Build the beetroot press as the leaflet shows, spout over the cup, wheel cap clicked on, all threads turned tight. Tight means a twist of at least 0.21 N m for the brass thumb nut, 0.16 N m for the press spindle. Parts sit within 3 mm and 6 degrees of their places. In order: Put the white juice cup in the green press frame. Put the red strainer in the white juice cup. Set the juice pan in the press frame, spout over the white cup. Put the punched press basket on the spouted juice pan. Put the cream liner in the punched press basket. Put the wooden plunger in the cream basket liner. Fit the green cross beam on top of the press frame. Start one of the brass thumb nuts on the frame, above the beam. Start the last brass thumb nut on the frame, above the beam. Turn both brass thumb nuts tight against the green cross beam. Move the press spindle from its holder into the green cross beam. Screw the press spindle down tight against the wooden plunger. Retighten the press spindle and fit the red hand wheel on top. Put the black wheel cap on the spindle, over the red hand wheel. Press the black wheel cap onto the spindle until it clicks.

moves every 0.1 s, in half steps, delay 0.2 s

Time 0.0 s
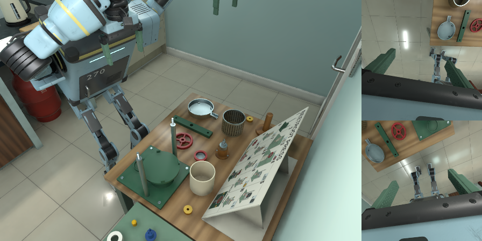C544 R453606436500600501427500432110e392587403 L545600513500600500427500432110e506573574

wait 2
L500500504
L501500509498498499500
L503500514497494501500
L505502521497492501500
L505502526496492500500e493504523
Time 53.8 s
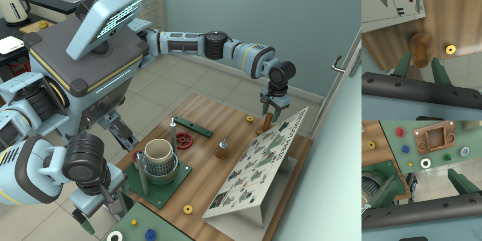C544 R452651324500600501442500419110e376614323 L588683440500600500452500588030e535628495

hold
hold
L497488501
L492466499
L473440492
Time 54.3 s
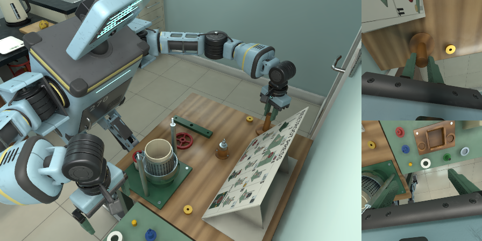C544 R452651324500600501442500419110e376614323 L588683440500600500452500588025e535627496

L447418486e501458524
L429410479e500452522
L417408470e498458512
L412412462e495460496
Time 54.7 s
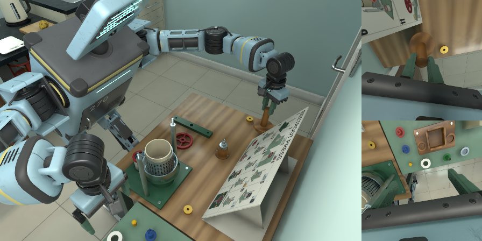C544 R452651324500600501442500419110e376615323 L578667437501600500452501588025e535619500

L408416454e492456482
L406424449e489460472
L408424445e487460461
L406432443e482454452
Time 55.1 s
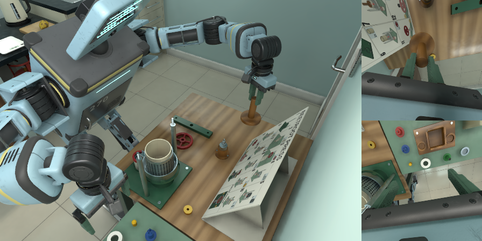C544 R452651324500600501442500419110e376614323 L561650429501600500452501588025e533610498

L404438437e474446449
L402444432e469446441
L403452429e466458433
L404458427e462468425
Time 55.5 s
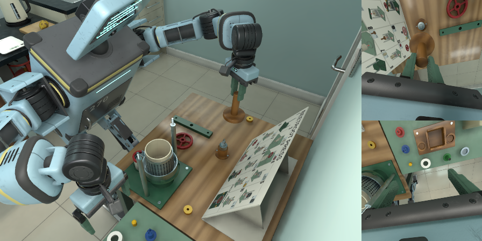C544 R452651324500600501442500419110e376614323 L537634413500600500452500588025e527600487

L403464424e457474423
L401472423e451478421
L399482423e447482422
L398494424e443488425
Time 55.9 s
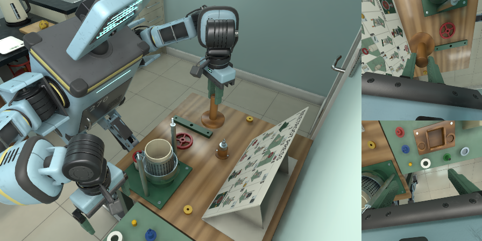C544 R452651324500600501442500419110e376615323 L516626397500600500452500588025e518593470

L395506428e440494428
L394520442e448502439
L397532462e463504458
L413538488
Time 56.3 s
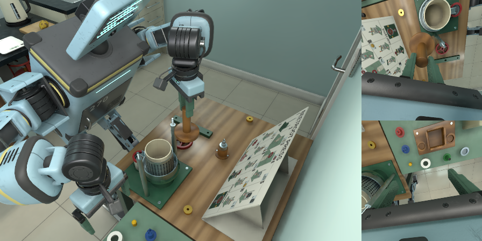C544 R452651324500600501442500419110e376615323 L492627381500600500452500588025e505592455

L438534510
L464522516
L488510510
hold
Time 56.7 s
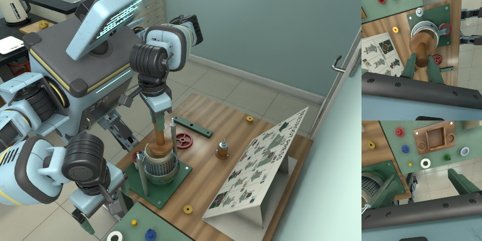C544 R452651324500600501442500419110e376615323 L477634381500600500452501588025e504593452

hold
L500498500
L500506500
L501518498
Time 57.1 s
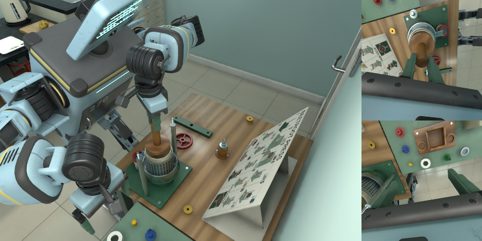C544 R452651324500600501442500419110e376615323 L477634382500600500452500588025e504594453

L501530498
L500538500
L500548500
L500556500e511522498
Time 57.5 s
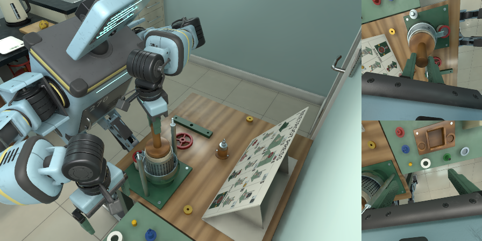C544 R452651324500600501442500419110e376615323 L477640381500600500452500588025e506597452

L500562500e511524498
L500564500e510528495
L500558500e510526497
L500542500
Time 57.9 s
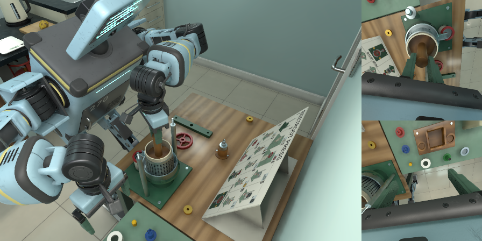C544 R452651324500600501442500419110e376615323 L477654381500600500452500588025e508603452

L500524500
hold
L499502502
hold
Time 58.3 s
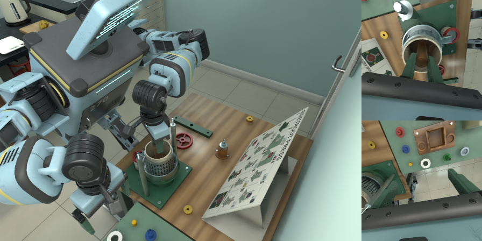C544 R452651324500600501442500419110e376614323 L477660381500600500452500588025e509606452

hold
L500502500502500501523
hold
hold
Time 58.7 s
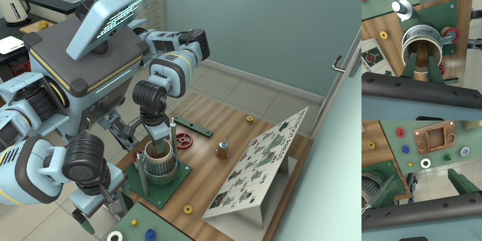C544 R452651324500600501442500419110e376614323 L477660382500600500452500588041e509606451

hold
L500486500
L500462500
L498450512500504500500
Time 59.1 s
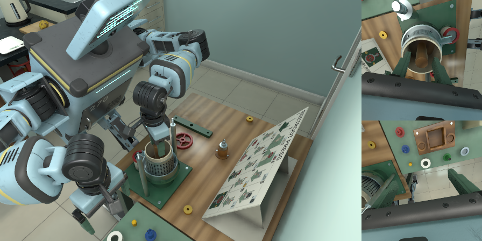C544 R452651324500600501442500419110e376614323 L477659382500600500452499588048e509605451

L495452536500512500500
L495466569500522500500e532474551
L499488603500534500500e550482575
L510512619500544500500
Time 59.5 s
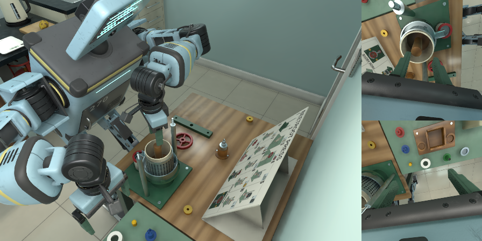C544 R451651324500600501442500419110e376614323 L476649392500600500464500593048e512600457

L521534619500550500500
L530552610502554501500
L540566601502556501500e551550590
L548576593502556501500e544552596
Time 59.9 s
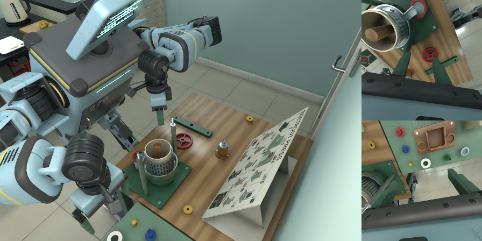C544 R452651324500600501442500419110e376615323 L481658418500600499502501600048e526605477

L552582587502554501500
L558584578500552500500
L563588569500548500500
L567588560503538499500
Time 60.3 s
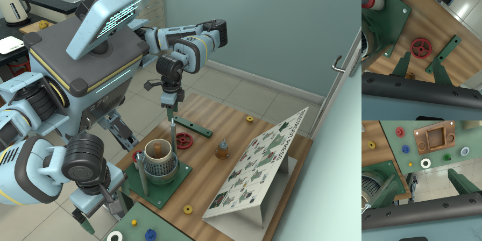C544 R452651324500600501442500419110e376614323 L493676436499600499541501591048e534618499

L571586551501528498500e500544584
L566576540500518500500
L554556527500508500500
L535532514
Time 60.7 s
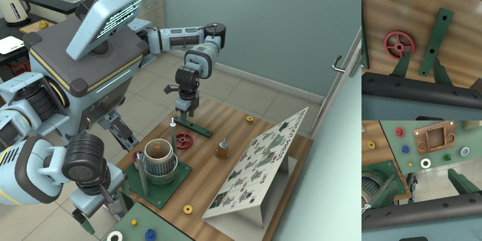C544 R452651324500600501442500419110e376614323 L506692446499600500557501582048e535629517

L516512504
hold
hold
hold
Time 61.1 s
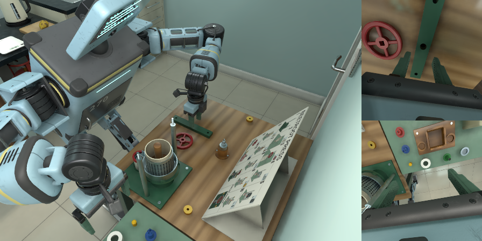C544 R451651324500600501442500419110e376614323 L511696448499600500558501582048e534631521

L499522497
L499542497
L500542500
L500532500
L500518500
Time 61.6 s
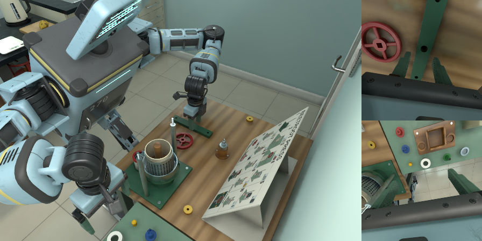C544 R452651324500600501442500419110e376614323 L511703447499600500558501582048e534635520

hold
hold
L500498500500500500460
L500498500500500500460
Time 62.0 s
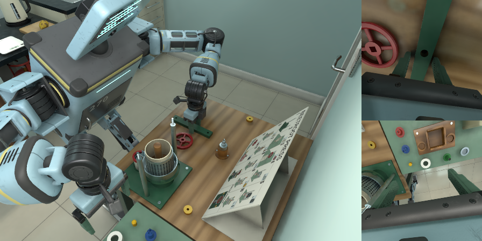C544 R452651324500600501442500419110e376614323 L511705447499600500558501582048e534636520

L500500500500500500460
hold
L501496498
L498474495
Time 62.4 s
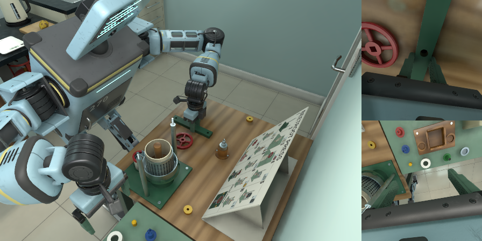C544 R452651324500600501442500419110e376614323 L511705447499600500558501582032e534636520

L495446490e503472493
L487412478e505452481
L479386466500496500500e504444461
L473376458500478500500e502442449
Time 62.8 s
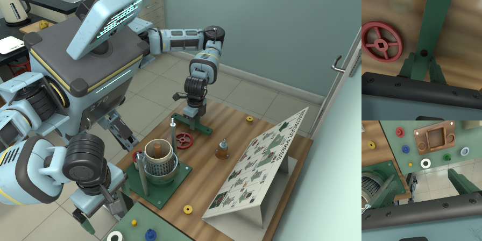C544 R452651324500600501442500419110e376614323 L509692444499600499557501582032e535630518

L471378452500458500500e500434444
L471382448500444500500e493430440
L470384445500436500500e486428435
L467390440500430500500e480428430
